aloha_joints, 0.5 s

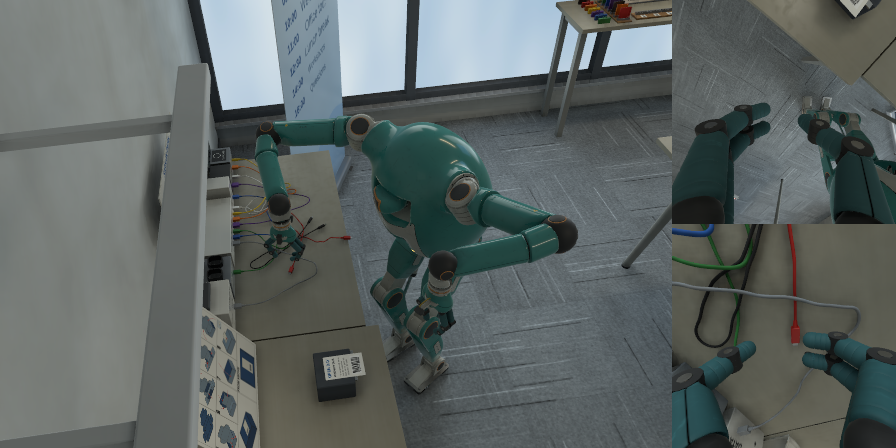R joints 85 69 -76 116 80 -75 -61, 442 -209 806, 3 2 -100, -61 79 0, 48, tips 0 -39 139, 12 26 131, -12 26 131. L joints 84 115 -61 122 -69 82 -60, 361 405 985, 1 -5 -100, 1 -100 5, 30, tips 0 24 145, 12 -23 146, -12 -23 146. Torso joints 431. Base. Camera 1141 1067 2312, -43 -59 -69, -78 62 -5
[1.462, 2.007, -1.056, 2.125, -1.196, 1.432, -1.043, 0.24, 0.000, 0.024, 0.145, 0.012, -0.023, 0.146, -0.012, -0.023, 0.146, 1.483, 1.212, -1.321, 2.021, 1.397, -1.309, -1.061, 0.38, 0.000, -0.039, 0.139, 0.012, 0.026, 0.131, -0.012, 0.026, 0.131, 0.431, 0.000, 0.000, 0.000]

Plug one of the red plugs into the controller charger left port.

[1.462, 2.007, -1.056, 2.124, -1.196, 1.431, -1.043, 0.24, 0.000, 0.024, 0.145, 0.012, -0.023, 0.146, -0.012, -0.024, 0.146, 1.471, 1.174, -1.336, 2.020, 1.364, -1.300, -1.084, 0.22, 0.000, -0.024, 0.130, 0.012, 0.020, 0.130, -0.012, 0.020, 0.130, 0.431, 0.000, 0.000, 0.000]
